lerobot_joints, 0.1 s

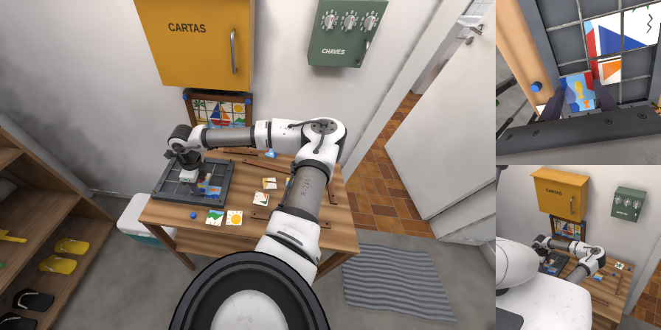R joints 32 94 -99 115 -90 80 0, 640 188 59, 0 -1 -100, 99 -11 0, 53. Torso joints 644. Base. Camera 248 2 632, 65 1 -76, 2 -100 0
{"j1.pos": 31.6, "j2.pos": 94.4, "j3.pos": -99.2, "j4.pos": 115.4, "j5.pos": -90.1, "j6.pos": 80.3, "j7.pos": -0.1, "grip.pos": 48, "t1.pos": 643.8, "forward.pos": 0.0, "left.pos": 0.0, "turn_left.pos": 0.0}

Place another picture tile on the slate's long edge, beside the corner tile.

{"j1.pos": 30.4, "j2.pos": 93.8, "j3.pos": -99.6, "j4.pos": 114.9, "j5.pos": -90.7, "j6.pos": 79.6, "j7.pos": 1.3, "grip.pos": 39, "t1.pos": 643.9, "forward.pos": -0.1, "left.pos": 0.0, "turn_left.pos": 0.0}
